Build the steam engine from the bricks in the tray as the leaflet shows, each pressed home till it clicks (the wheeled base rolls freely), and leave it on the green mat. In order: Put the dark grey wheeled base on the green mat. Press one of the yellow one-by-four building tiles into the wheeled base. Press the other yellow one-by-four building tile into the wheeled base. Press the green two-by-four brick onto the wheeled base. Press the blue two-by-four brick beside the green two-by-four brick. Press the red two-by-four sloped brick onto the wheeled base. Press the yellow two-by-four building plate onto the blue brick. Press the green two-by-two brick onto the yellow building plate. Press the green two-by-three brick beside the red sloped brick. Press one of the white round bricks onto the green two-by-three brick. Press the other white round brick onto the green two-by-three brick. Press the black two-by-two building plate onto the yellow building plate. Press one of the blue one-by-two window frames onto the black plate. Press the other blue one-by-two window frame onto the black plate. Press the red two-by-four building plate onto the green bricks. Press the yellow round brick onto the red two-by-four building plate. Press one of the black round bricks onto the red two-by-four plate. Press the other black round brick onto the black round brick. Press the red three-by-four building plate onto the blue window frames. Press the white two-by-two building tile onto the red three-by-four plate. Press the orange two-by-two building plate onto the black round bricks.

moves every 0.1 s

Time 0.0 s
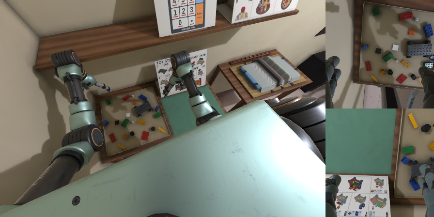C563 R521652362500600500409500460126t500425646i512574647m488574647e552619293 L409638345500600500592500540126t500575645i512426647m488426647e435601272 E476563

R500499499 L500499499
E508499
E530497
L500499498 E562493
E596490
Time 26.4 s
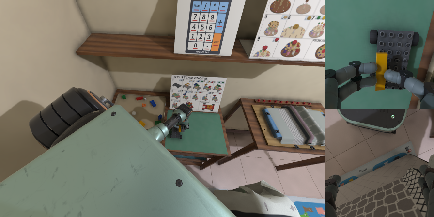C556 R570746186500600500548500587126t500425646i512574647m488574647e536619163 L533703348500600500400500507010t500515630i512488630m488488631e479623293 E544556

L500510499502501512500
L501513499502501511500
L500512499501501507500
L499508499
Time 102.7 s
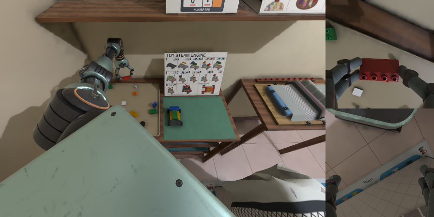C556 R570746186501600500548500587126t500425646i512574647m488574647e537619163 L433647426500600500594500535057t500537645i512463647m488463647e435580346 E544556

hold
hold
hold
L509497493500505500500
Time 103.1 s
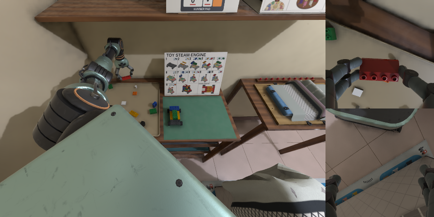C556 R570746186500600500548500587126t500425646i512574647m488574647e536619163 L433647426500600500594500535057t500537645i512463647m488463647e435580346 E544556

L520497487500511500500
L533498480500519500500
L542498474500526500500
L546499471500532500500
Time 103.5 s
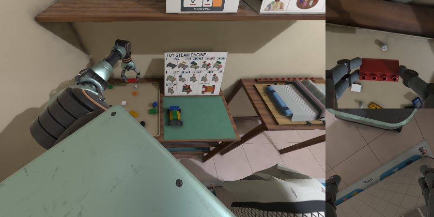C556 R570746186500600500548500587126t500425646i512574647m488574647e537619163 L447647417499600501600501505057t500537645i512463647m488463647e428584341 E544556

L546499471499536500500
L546499471499539499500
L546498473499541499500
L544499473499542499500
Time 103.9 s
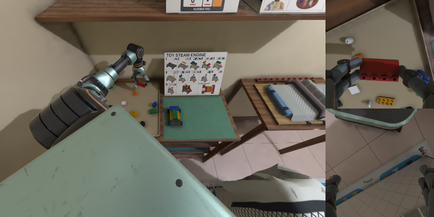C556 R570746186500600500548500587126t500425646i512574647m488574647e536619163 L466647406500600500587500451057t500537645i512463647m488463647e428590337 E544556

L543499474500543500500
L541499474500543500500
L542499474500544500500
L541499475499544500500
